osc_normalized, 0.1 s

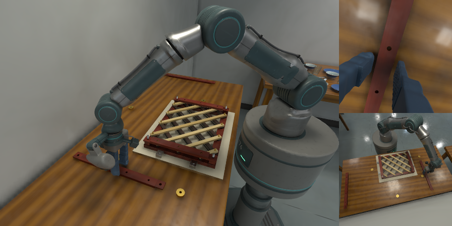R 694 159 28, 4 11 -99, 38 92 12, 37. Base. Camera 522 604 576, -3 -83 -56, -100 2 2

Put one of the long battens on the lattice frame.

[0.004, -0.001, -0.022, 0.000, 0.000, 0.000, 0.17, 0.000, 0.000, 0.000]
